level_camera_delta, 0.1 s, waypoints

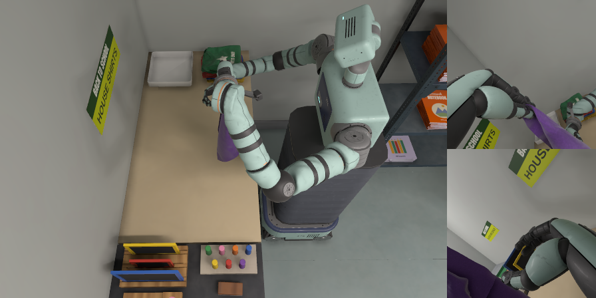R -47 1032 850, 27 -16 -95, -96 1 -27, 36, tips 12 15 104, 18 63 105, 3 64 105. L 4 715 681, 6 87 49, 21 47 -86, 0, tips 13 -36 105, 20 -42 105, 6 -39 106. Base. Camera 2129, -1 86 52, 100 1 0

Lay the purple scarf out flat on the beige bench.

R506505485495490498501t500500500i500500500m500500500 L500500500499499500500t502476489i495516492m498508495 B500501500
